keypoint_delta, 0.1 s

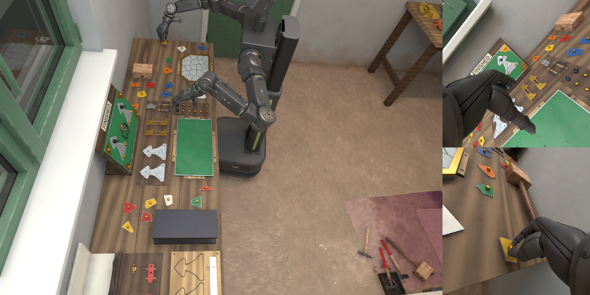R -246 1223 1712, 0 100 0, -58 0 -81, 0, tips 13 30 105, 13 49 106, 5 37 58, -8 34 52, -18 33 47. L -52 1027 961, 0 100 0, 99 0 -10, 81, tips 13 10 103, 18 -89 104, 3 -90 105, -11 -90 102, -24 -88 86. Base. Camera 1251, 9 81 57, 99 -11 0

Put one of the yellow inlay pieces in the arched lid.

R526470481497501496503501502t501509498i501491497m500500498r500500499l500500499 L500500500
